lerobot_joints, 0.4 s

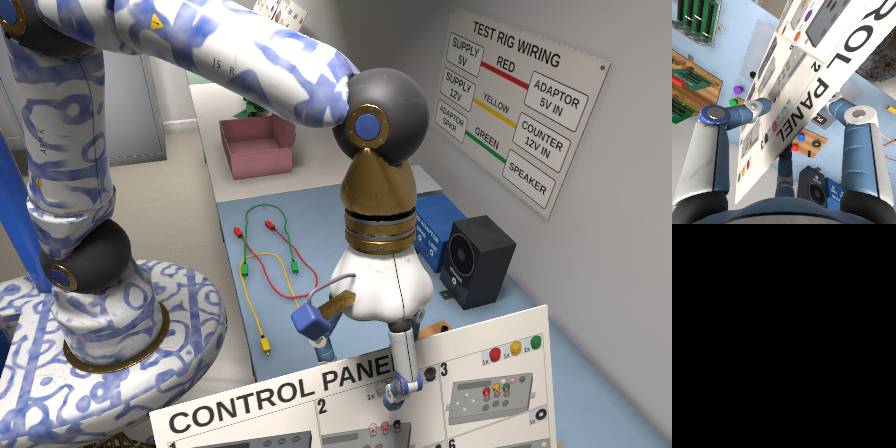R joints 32 8 -9 97 -11 65 -128, 366 -328 291, -1 -26 -97, -1 97 -26, 55, tips 0 -25 145, 34 23 148, -34 22 148. Torso joints 535. Base. Camera 231 -552 669, 27 75 -60, 95 -31 4
{"j1.pos": 32.5, "j2.pos": 8.0, "j3.pos": -9.1, "j4.pos": 97.2, "j5.pos": -11.3, "j6.pos": 65.4, "j7.pos": -128.0, "grip.pos": 39, "thumb_x.pos": 0.0, "thumb_y.pos": -25.3, "thumb_z.pos": 145.2, "index_x.pos": 33.8, "index_y.pos": 22.5, "index_z.pos": 148.1, "middle_x.pos": -33.8, "middle_y.pos": 22.3, "middle_z.pos": 147.9, "t1.pos": 534.9, "forward.pos": 0.0, "left.pos": 0.0, "turn_left.pos": 0.0}

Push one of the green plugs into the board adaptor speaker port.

{"j1.pos": 32.2, "j2.pos": 7.5, "j3.pos": -9.0, "j4.pos": 97.0, "j5.pos": -11.4, "j6.pos": 66.2, "j7.pos": -127.7, "grip.pos": 40, "thumb_x.pos": 0.0, "thumb_y.pos": -27.6, "thumb_z.pos": 146.5, "index_x.pos": 36.1, "index_y.pos": 21.7, "index_z.pos": 147.3, "middle_x.pos": -35.8, "middle_y.pos": 21.5, "middle_z.pos": 147.0, "t1.pos": 535.0, "forward.pos": 0.0, "left.pos": -0.1, "turn_left.pos": 0.0}
